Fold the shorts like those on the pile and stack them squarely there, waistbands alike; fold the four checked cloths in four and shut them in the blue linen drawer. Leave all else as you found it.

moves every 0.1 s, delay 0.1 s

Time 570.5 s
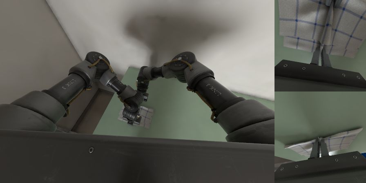C558 R506680326484587453595500468007e555576327 L496681296500600500595501468009e458580332 E503558

L500503500
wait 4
R500502500 L499502500
hold
hold
R500503500
L500503500
hold
hold
hold
L499502500
hold
R500502500
L500503500
hold
hold
hold
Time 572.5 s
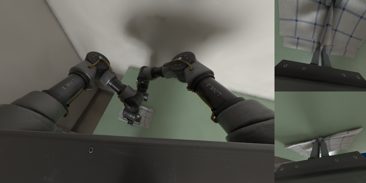C558 R506680325484587453595500468007e555576327 L496681296500600500595501468009e458580332 E503558

hold
hold
Re502506498 L499502500
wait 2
R501501500
L500501500
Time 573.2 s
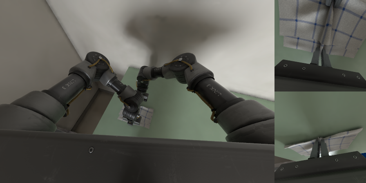C558 R506680325484587453595500468006e555577326 L496681296500600500595500468009e458580332 E503558

hold
R500501500500500500495
hold
hold
hold
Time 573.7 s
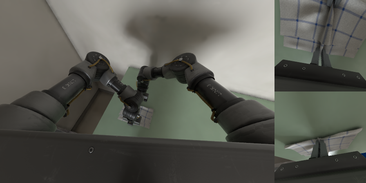C558 R506680325484587453595500468003e556577326 L496681296500600500595501468009e458580332 E503558

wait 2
R500496500 L499496500
R500492500 L499492501
R499488500 L500488501
R499486499 L500486500
R500483500 L500483500
